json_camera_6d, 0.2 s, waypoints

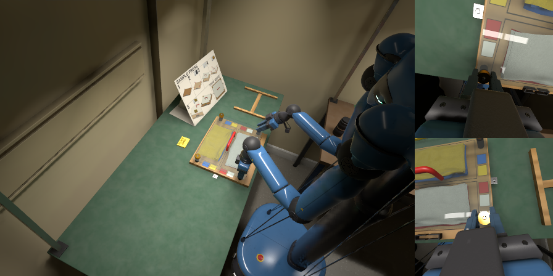R 302 -61 1436, -64 35 69, 31 -70 64, 27. L 170 176 1225, -9 66 75, 40 -67 63, 27. Base. Camera 1069, 9 -65 -75
{"right": {"position": [0.302, -0.061, 1.436], "rotation": [-0.706, -0.624, -0.335, 0.313, -0.700, 0.642], "gripper": 0.027}, "left": {"position": [0.170, 0.176, 1.225], "rotation": [-0.914, -0.351, 0.203, 0.397, -0.668, 0.630], "gripper": 0.027}, "base": [0.000, 0.000, 0.000]}

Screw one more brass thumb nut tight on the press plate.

{"right": {"position": [0.303, -0.061, 1.435], "rotation": [-0.706, -0.624, -0.336, 0.314, -0.700, 0.641], "gripper": 0.000}, "left": {"position": [0.169, 0.176, 1.225], "rotation": [-0.880, -0.402, 0.253, 0.468, -0.643, 0.606], "gripper": 0.020}, "base": [0.000, 0.000, 0.000]}
